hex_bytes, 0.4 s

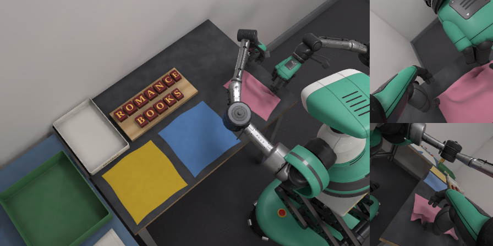R 349 1436 857, -19 97 -16, -75 -25 -61, 46, tips 15 16 124, 24 77 125, 6 77 125, -10 41 66, -21 39 60. L 246 1435 980, -19 97 -17, -75 -25 -61, 45, tips 15 -17 124, 23 -77 126, 6 -77 125, -10 -40 66, -22 -39 59. Base. Camera 1520, -3 90 44, 100 4 0

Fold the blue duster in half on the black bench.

8017FC7FC80080080086E8008008008008008008008008008008008008008008008008008008008008008678008008008008008008008008008008008008008008008008347FF
